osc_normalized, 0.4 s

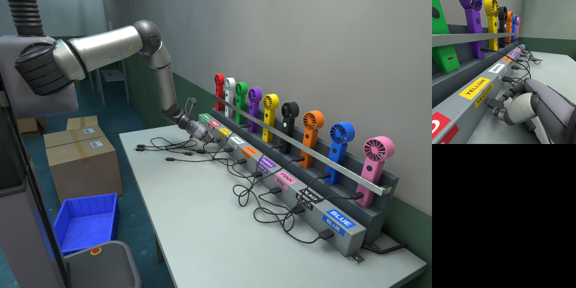R 563 -123 840, 72 -4 -69, -5 -100 -1, 6, tips 13 26 104, 13 52 105, 6 38 52, -8 36 47. Base. Camera 107 -940 1269, 45 78 -43, 87 -49 1

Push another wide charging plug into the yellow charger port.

[-0.003, 0.008, -0.002, 0.000, 0.000, 0.000, 1.00, 0.000, 0.000, 0.000, 0.000, 0.000, 0.000, 0.000, 0.000, 0.000, 0.000, 0.000, 0.000, 0.000, 0.000, 0.000]
